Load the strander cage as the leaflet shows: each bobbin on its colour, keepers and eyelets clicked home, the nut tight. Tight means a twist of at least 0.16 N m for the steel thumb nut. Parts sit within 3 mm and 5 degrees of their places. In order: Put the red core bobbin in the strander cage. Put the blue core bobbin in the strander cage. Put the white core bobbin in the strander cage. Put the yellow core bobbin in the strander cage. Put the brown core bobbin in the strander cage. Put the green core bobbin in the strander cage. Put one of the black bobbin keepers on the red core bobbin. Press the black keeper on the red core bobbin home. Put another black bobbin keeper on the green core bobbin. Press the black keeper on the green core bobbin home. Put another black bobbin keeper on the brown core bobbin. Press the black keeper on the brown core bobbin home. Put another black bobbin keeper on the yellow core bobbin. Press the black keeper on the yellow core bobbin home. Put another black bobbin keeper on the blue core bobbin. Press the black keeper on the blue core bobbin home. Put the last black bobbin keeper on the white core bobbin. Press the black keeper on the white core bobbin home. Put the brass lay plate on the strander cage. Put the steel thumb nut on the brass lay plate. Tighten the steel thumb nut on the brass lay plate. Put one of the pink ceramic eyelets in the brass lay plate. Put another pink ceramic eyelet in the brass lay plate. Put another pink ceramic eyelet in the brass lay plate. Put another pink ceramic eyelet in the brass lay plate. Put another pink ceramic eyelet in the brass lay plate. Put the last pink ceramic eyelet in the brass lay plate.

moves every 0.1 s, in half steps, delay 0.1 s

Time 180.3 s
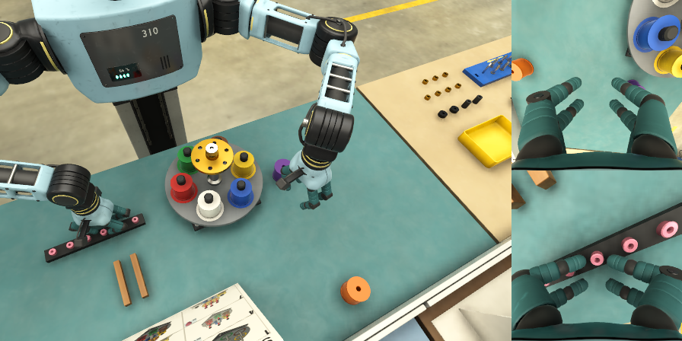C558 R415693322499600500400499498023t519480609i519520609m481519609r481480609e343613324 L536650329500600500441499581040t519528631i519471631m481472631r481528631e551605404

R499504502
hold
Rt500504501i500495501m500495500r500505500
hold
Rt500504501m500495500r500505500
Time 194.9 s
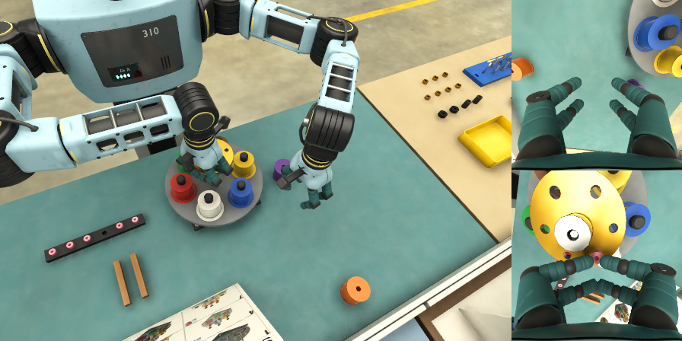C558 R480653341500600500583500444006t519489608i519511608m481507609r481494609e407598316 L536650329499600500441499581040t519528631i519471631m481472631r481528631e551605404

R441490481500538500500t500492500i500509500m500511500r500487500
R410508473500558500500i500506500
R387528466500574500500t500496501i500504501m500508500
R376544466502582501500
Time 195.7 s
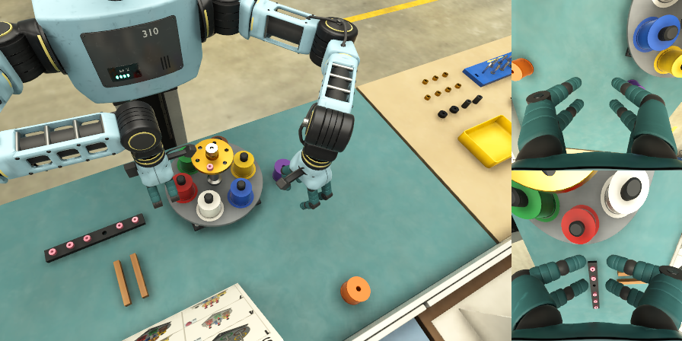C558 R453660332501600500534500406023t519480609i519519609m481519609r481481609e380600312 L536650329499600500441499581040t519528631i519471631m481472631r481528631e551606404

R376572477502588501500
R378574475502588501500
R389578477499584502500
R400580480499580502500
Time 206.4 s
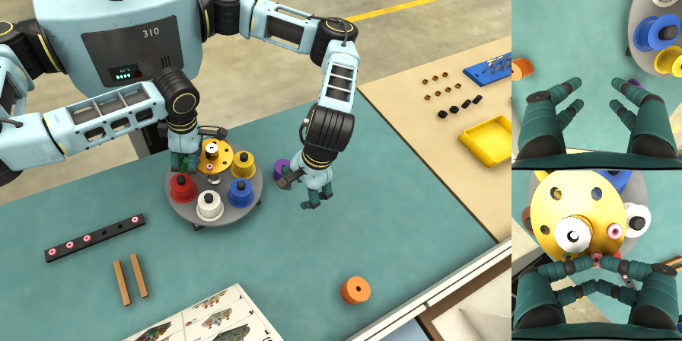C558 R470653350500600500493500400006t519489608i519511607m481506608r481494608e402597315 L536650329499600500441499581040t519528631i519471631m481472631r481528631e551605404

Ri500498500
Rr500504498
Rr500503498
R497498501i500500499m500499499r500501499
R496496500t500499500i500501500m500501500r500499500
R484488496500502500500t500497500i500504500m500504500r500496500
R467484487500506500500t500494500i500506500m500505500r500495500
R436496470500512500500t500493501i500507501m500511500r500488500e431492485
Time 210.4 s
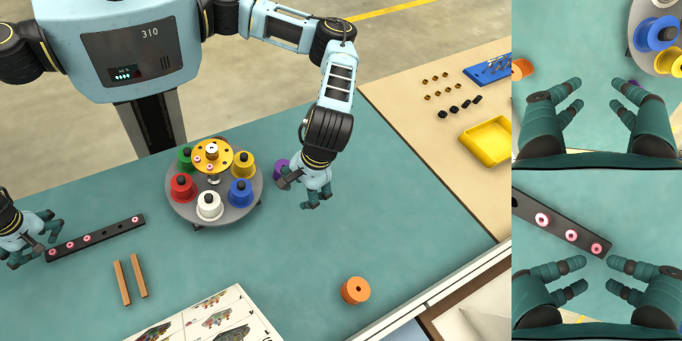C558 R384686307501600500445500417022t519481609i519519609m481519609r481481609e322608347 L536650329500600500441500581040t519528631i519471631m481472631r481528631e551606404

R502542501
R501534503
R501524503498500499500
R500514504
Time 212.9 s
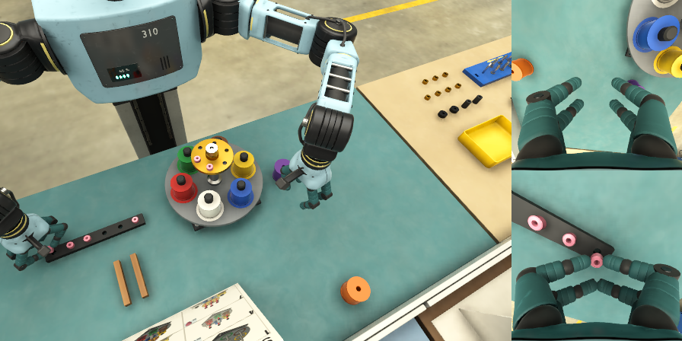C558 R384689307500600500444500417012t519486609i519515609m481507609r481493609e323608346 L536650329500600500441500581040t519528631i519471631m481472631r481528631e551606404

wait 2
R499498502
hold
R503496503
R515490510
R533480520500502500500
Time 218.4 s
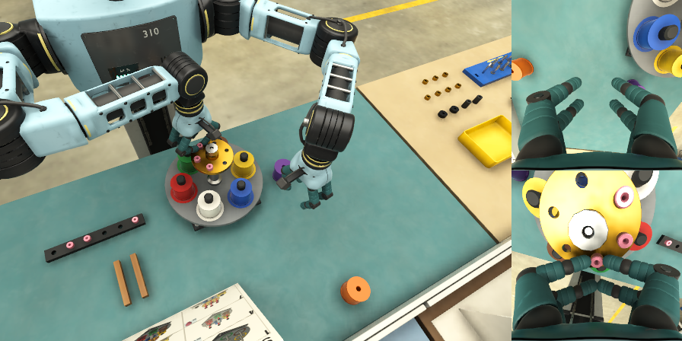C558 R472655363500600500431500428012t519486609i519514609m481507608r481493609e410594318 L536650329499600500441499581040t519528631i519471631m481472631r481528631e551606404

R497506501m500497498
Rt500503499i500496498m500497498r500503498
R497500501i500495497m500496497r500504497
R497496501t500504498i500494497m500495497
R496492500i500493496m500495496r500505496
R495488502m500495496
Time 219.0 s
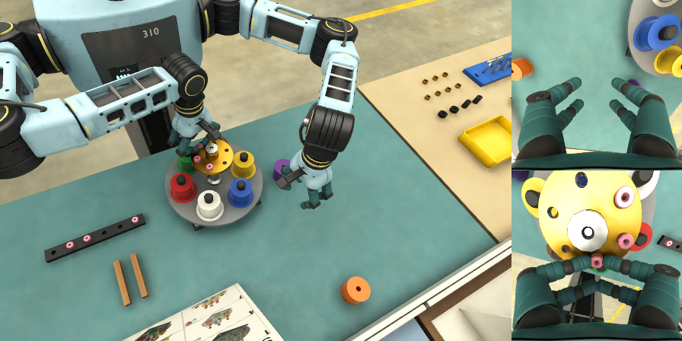C558 R472655363500600500431500428011t519487608i519514608m481506608r481494608e410595318 L536650329499600500441499581040t519528631i519471631m481472631r481528631e551606404

Rt500503499i500496498m500497498r500503498
R497492503t500502499i500497498m500498499r500502499
Ri500499500
Rt500501500i500498500m500497499r500503499
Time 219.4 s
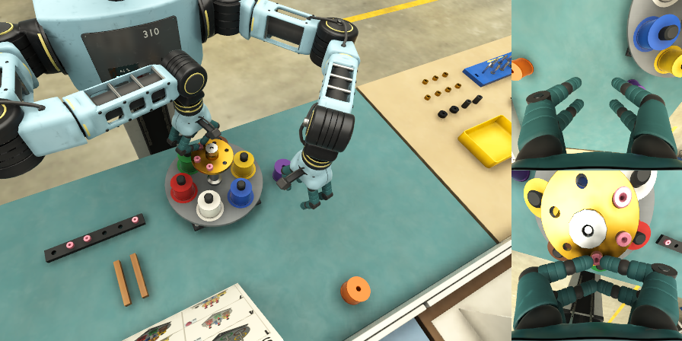C558 R472654363500600500431500428006t519489608i519511607m481506608r481494608e410594318 L536650329499600500441499581040t519528631i519471631m481472631r481528631e551606404

hold
Rr500504498
Rr500503498
R497498501i500499499m500499499r500501499
R496496500t500499500i500501500m500501500r500499500
R487484495t500496500i500503500m500503500r500496500
R472474484t500494500i500506500m500505500r500495500
R441474464500504500500t500494501i500507501m500511500r500488500
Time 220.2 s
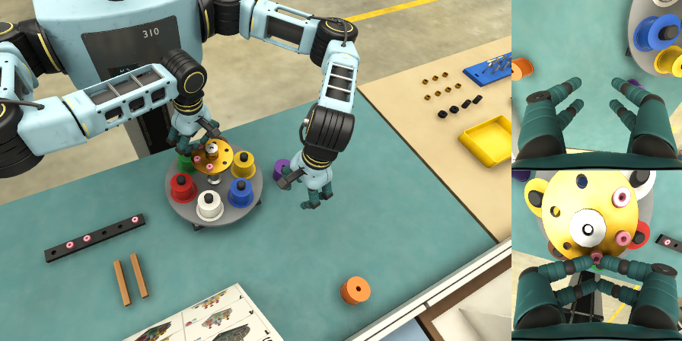C558 R472653363500600500431500428008t519488608i519512608m481508609r481493609e410594318 L536650329499600500441499581040t519528631i519471631m481472631r481528631e551606404

R410482445500510500500t500495501m500510500
R388498430500522500500
R378512423499534502500m500504500
R376528421501542503500
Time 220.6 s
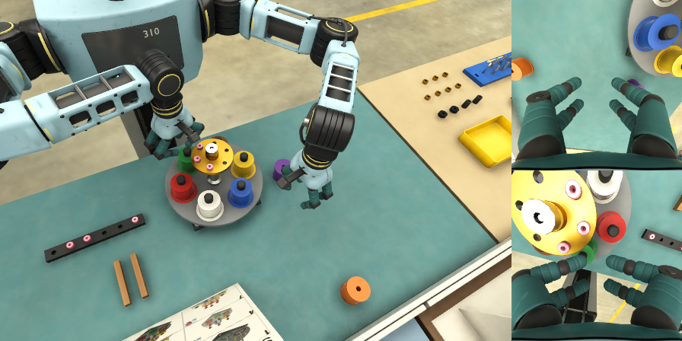C558 R461650355501600500427501431021t519481609i519518609m481518609r481482609e395593314 L536650329499600500441499581040t519528631i519471631m481472631r481528631e551606404

R378542422501546503500
R380554422499548502500e345530516
R382562423499548502500
R385570426499548502500
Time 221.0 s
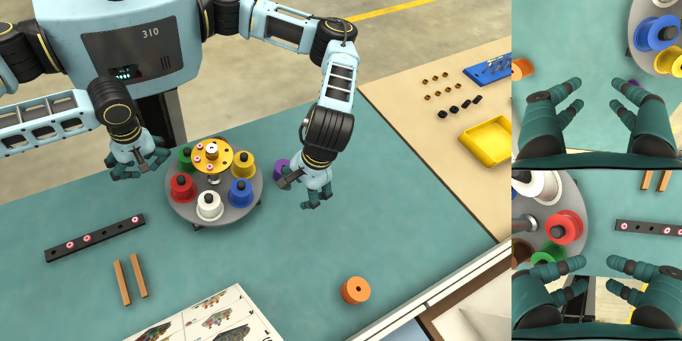C558 R442655342501600500413501450022t519481609i519519609m481520609r481481609e370597313 L536650329499600500441499581040t519528631i519471631m481472631r481528631e551606404

R387574427499548502500
R389578428499548502500
R390582430499548504500
R395586435499548504500
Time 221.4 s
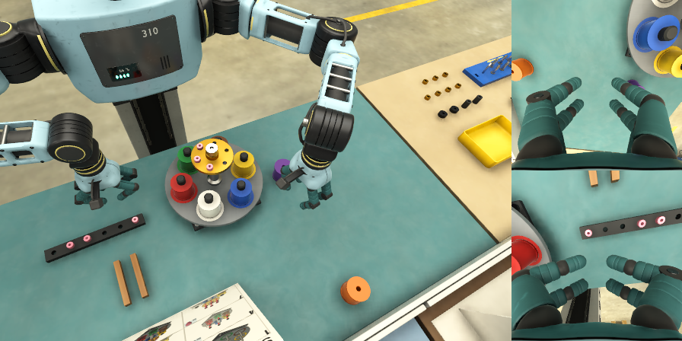C558 R424667330501600501403501475022t519481609i519519609m481520609r481481609e348603321 L536650329499600500441499581040t519528631i519471631m481472631r481528631e551605404

R404588443499546504500
R427580456499538502500
R451566472497528501500
R474542485
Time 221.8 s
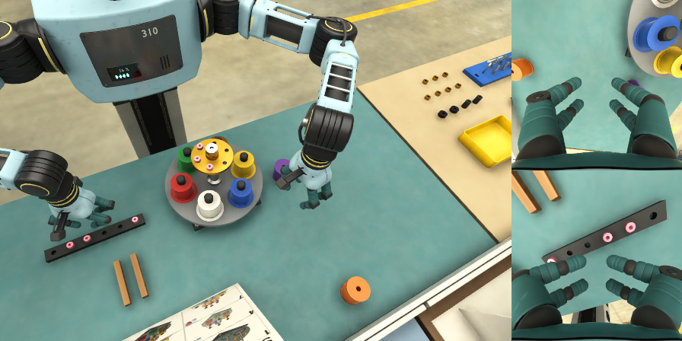C558 R409680320500600501400500499022t519481609i519519609m481520609r481481609e335608330 L536650329500600500441500581040t519528631i519471631m481472631r481528631e551605404

R487522495497508501500
hold
R497502501
hold
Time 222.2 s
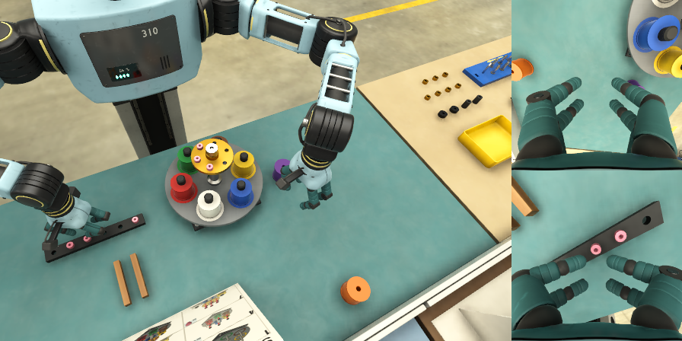C558 R406685318500600500400500506022t519481609i519519609m481520609r481481609e333609332 L536650329500600500441499581040t519528631i519471631m481472631r481528631e551605404

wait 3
R501498503
R503498503
hold
hold
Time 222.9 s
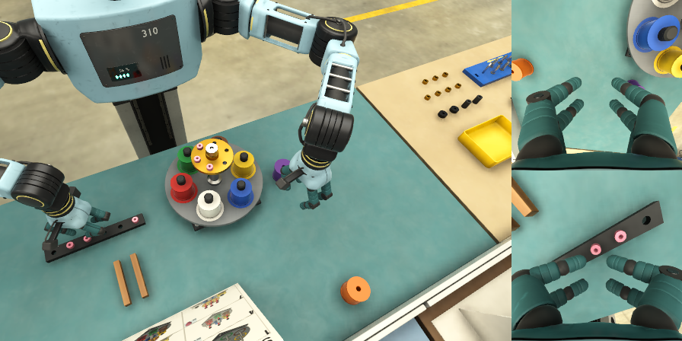C558 R406685318500600500400500507022t519481609i519519609m481520609r481481609e334609332 L536650329500600500441499581040t519528631i519471631m481472631r481528631e551605404

hold
hold
R499514502
R499530502500502500500
R501540503
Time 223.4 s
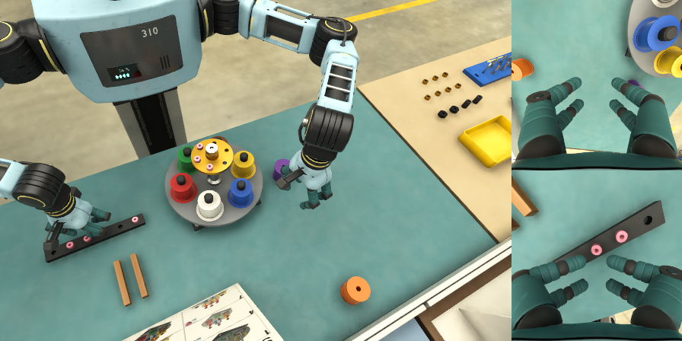C558 R406687318500600500400500507022t519481609i519519609m481520609r481481609e334609332 L536650329500600500441500581040t519528631i519471631m481472631r481528631e551605404

R501542503
R501534503
R499526502
R499514502
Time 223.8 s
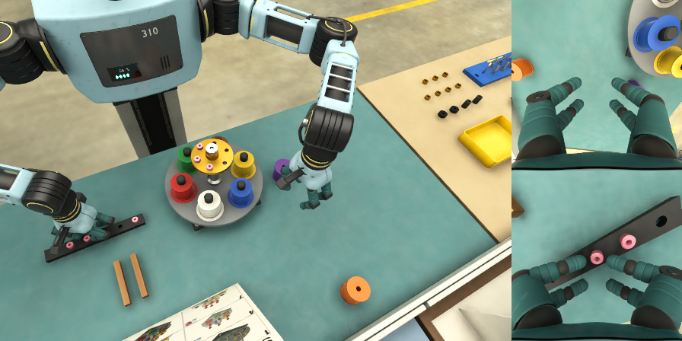C558 R406693318500600500400500507022t519481609i519519609m481520609r481481609e335611330 L536650329500600500441499581040t519528631i519471631m481472631r481528631e551605404

hold
hold
Ri500501501
Rt500504501i500496501m500495500r500505500
hold
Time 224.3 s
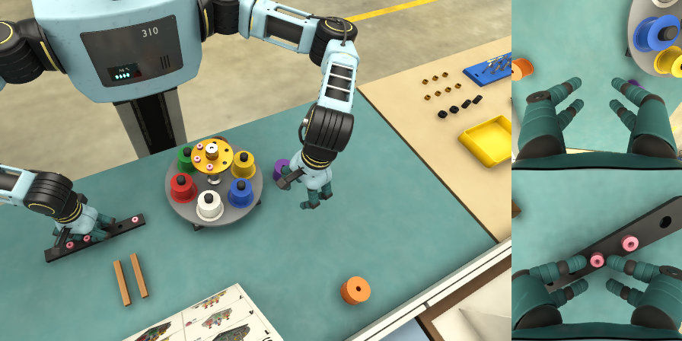C558 R406694318500600500400500507022t519481608i519519608m481520609r481481609e336612330 L536650329500600500441500581040t519528631i519471631m481472631r481528631e551605404

Rt500504501i500496501m500495500r500505500
Rt500505500i500495500m500495500r500505500
Rt500501500i500500501m500495500r500505500
Rt500499500i500501500m500495500r500505500
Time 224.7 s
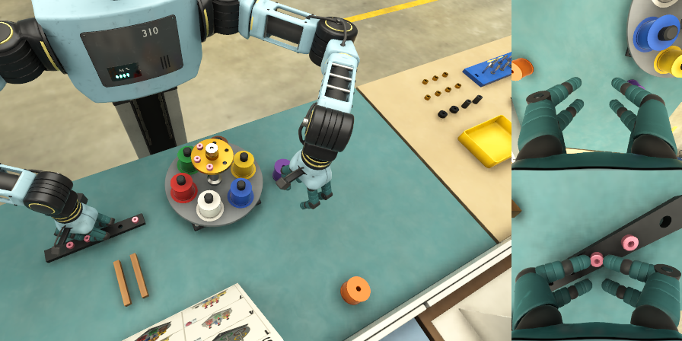C558 R406694318500600500400500507012t519486609i519515609m481513609r481487609e336612330 L536650329500600500441500581040t519528631i519471631m481472631r481528631e551605404

Rm500495500r500505500
Rm500495500r500505500
Rm500495500r500505500
R499494502i500500501m500500499r500500499
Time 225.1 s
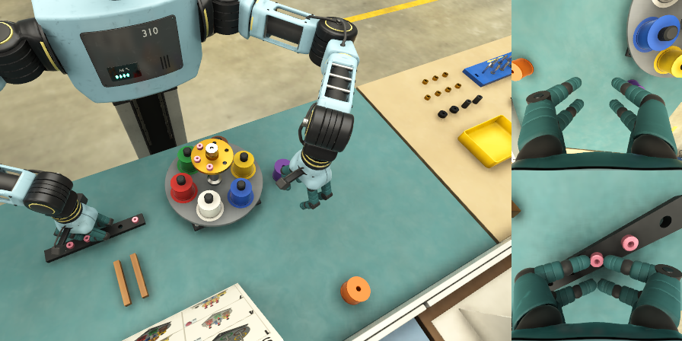C558 R406694318500600500400500507014t519485608i519515608m481508609r481493609e336612330 L536650329500600500441499581040t519528631i519471631m481472631r481528631e551605404

R499486502t500501500i500498500m500500499r500500499
R499478502m500499498r500501498
R499474502
R499474502i500498499
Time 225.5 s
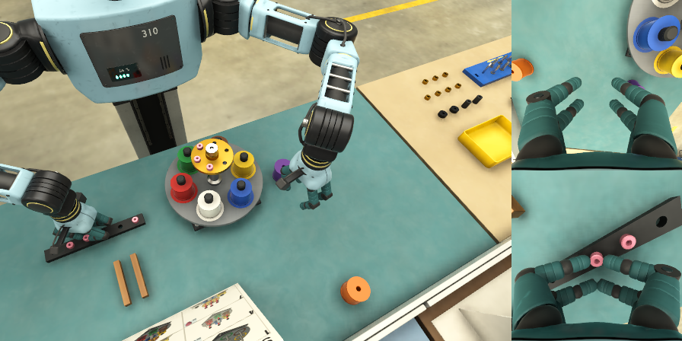C558 R406692318500600500400500507013t519485609i519515609m481507608r481493608e335611331 L536650329500600500441499581040t519528631i519471631m481472631r481528631e551605404

R499474502
hold
hold
R499496502
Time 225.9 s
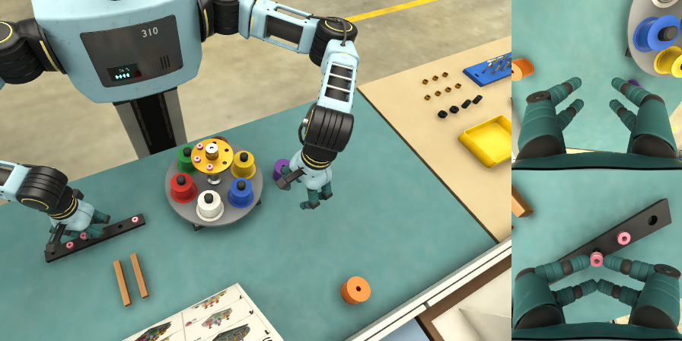C558 R406688318500600500400500507013t519485609i519515609m481507608r481493608e334610331 L536650329500600500441499581040t519528631i519471631m481472631r481528631e551605404

hold
hold
R513486511e509488488
R526470521500502500500e518486481
R550448537e531486469
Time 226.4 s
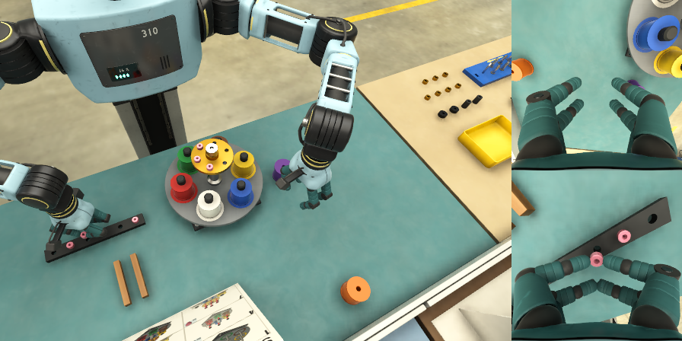C558 R407687319500600500400500508013t519485609i519515609m481507608r481493608e335610331 L536650329500600500441500581040t519528631i519471631m481472631r481528631e551605404

R567432553500504500500e547484458
R581420562500506500500
R589414568500506500500
R592414571500506500500
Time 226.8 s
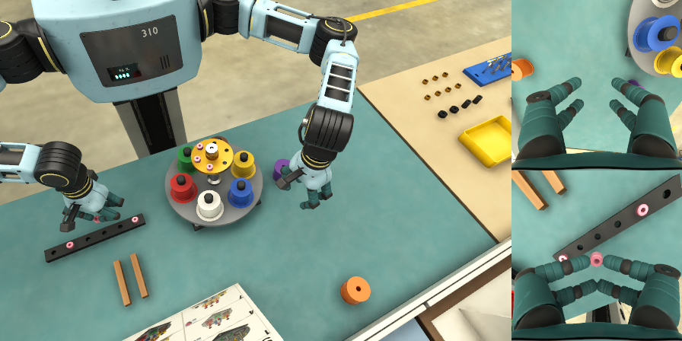C558 R418677326500600500401500510013t519485609i519515609m481507608r481493608e341607325 L536650329500600500441500581040t519528631i519471631m481472631r481528631e551605404

R597416571500506500500
R600420572502506501500
R605424572503506499500e637462459
R609428571503508499500e643460471
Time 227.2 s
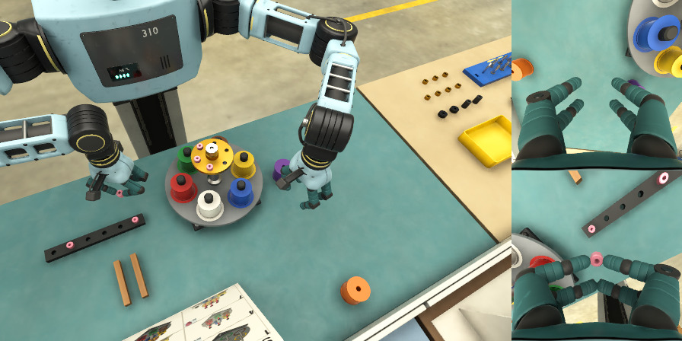C558 R433663337499600499401500513013t519485609i519515609m481507608r481493608e358603316 L536650329500600500441499581040t519528631i519471631m481472631r481528631e551605404

R612432570501508498500e644458484
R614436571501506498500e645460497
R614440571501506498500
R614440571501506498500
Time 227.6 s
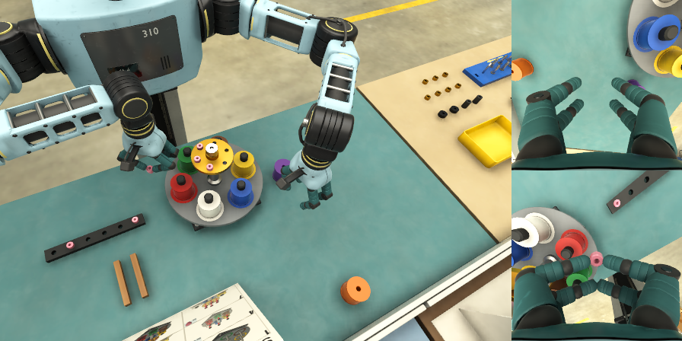C558 R451653348499600499402499517013t519485609i519515609m481507608r481493608e381596312 L536650329500600500441499581040t519528631i519471631m481472631r481528631e551605404

R615442574501508498500
R617444574
R615454574501506498500
R606482568501506496500
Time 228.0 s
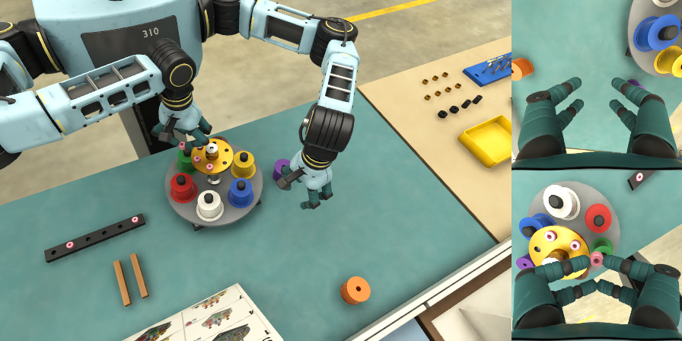C558 R470644359499600499402499521013t519485609i519515609m481507608r481493608e404590317 L536650329500600500441499581040t519528631i519471631m481472631r481528631e551605404

R590512560501506496500
R561534541
R536542523
R515534510
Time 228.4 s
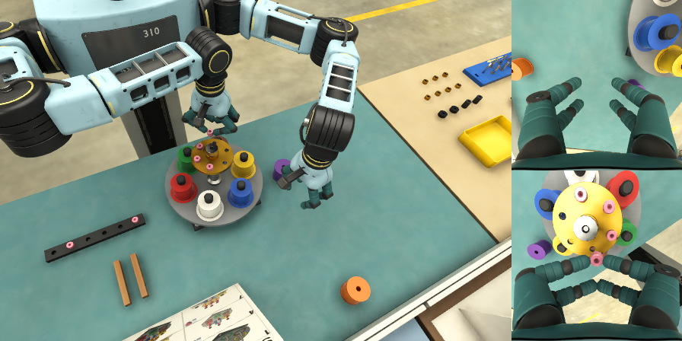C558 R484645368499600500403499523013t519485609i519514609m481507608r481493608e420589325 L536650330499600500441499581040t519528631i519471631m481472631r481528631e551605404

hold
R499508502
hold
hold
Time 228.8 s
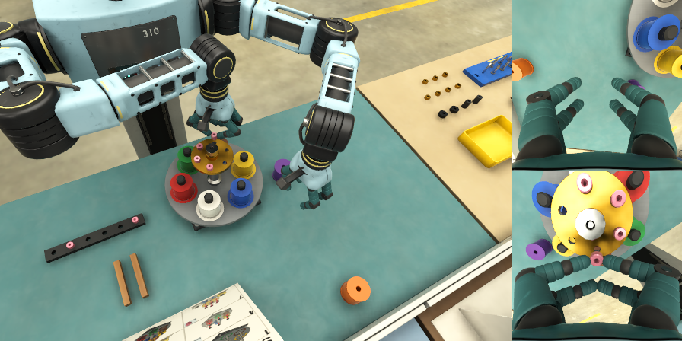C558 R485649368500600500403500524013t519485609i519515609m481507608r481493608e422591326 L536650329499600500441499581040t519528631i519471631m481472631r481528631e551605404

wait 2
R496500499
hold
R494500500
R496498500
hold
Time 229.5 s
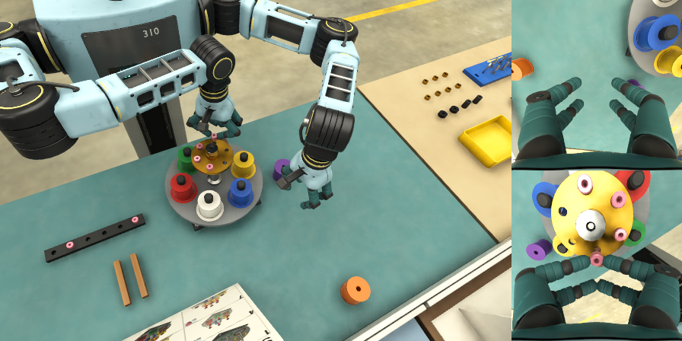C558 R485649368500600500403500524013t519485609i519515609m481507608r481493608e422591326 L536650329499600500441499581040t519528631i519471631m481472631r481528631e551605404

hold
R495508502
R495516502
R495522502
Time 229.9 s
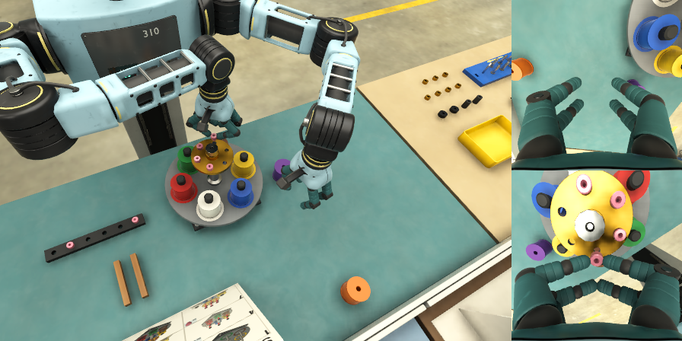C558 R485649368500600500403500524013t519485609i519515609m481507608r481493608e421591325 L536650329499600500441499581040t519528631i519471631m481472631r481528631e551605404

R497520503
R497518503
R497516503
R497514501
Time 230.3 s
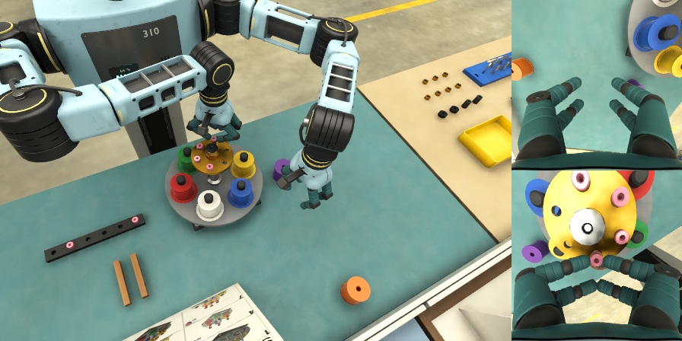C558 R485653368500600500403500524013t519485609i519515609m481507608r481493608e422593325 L536650329499600500441499581040t519528631i519471631m481472631r481528631e551605404

R497512501
R497508501
hold
hold
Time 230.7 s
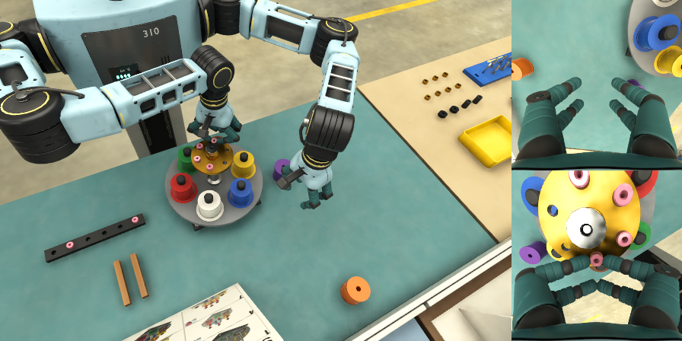C558 R485654368500600500403500524013t519485609i519514609m481507608r481493608e422594325 L536650329499600500441499581040t519528631i519471631m481472631r481528631e551605404

hold
R497504501t500502499i500497498m500497499r500503499
R497506501
R497506501
Ri500497498m500497498r500503498
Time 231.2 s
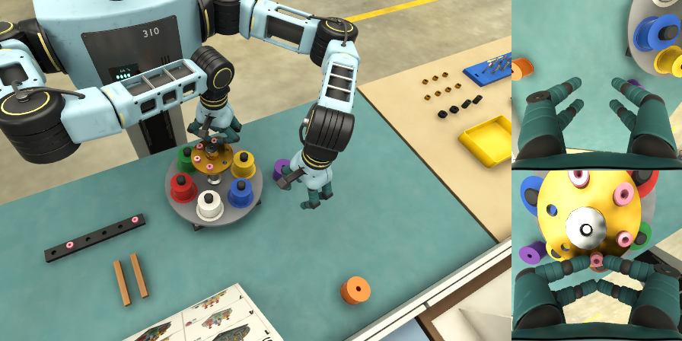C558 R485655368500600500403500524012t519486608i519514608m481507608r481494608e422594325 L536650329499600500441499581040t519528631i519471631m481472631r481528631e551605404

R497500501t500503499i500496498
R496494500i500495498m500496497r500504497
R496490500i500494497m500495496r500505496
R496488500i500495498m500496497r500504497
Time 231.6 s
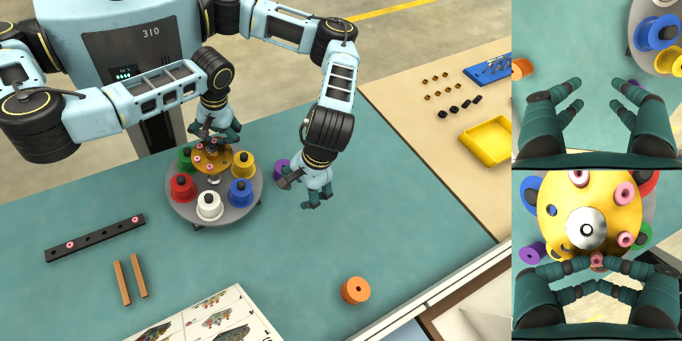C558 R485655368500600500403500524011t519486608i519514608m481506608r481494608e422594325 L536650329499600500441499581040t519528631i519471631m481472631r481528631e551605404

Rt500502499i500498499m500498499r500502499
R497492501i500498499
Rt500502500m500497499r500503499
Rt500502500i500499500r500503498
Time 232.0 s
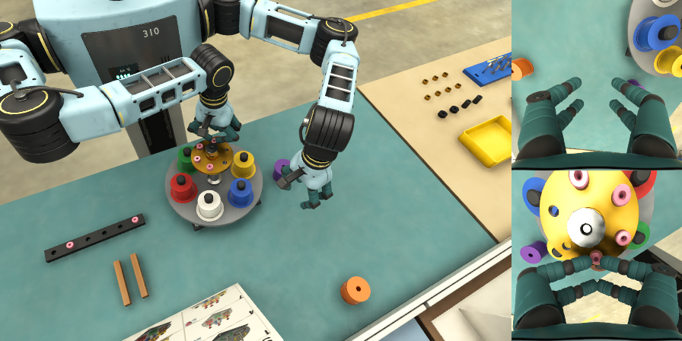C558 R485654368500600500403500524007t519488608i519511607m481506608r481494608e422593325 L536650329499600500441499581040t519528631i519471631m481472631r481528631e551605404

Rt500502499i500498499m500496497r500504497
Rm500496498r500504498
Rt500501499i500498499m500497498
Rt500501500i500499500m500499500r500501500
R497494501t500499500i500501500m500501500r500499500
R496478500500498500500t500497500i500504500m500503500r500496500
R489460496500494500500t500494500i500506500m500505499r500495499
R465446480500490500500t500493501i500507501m500512500r500488500
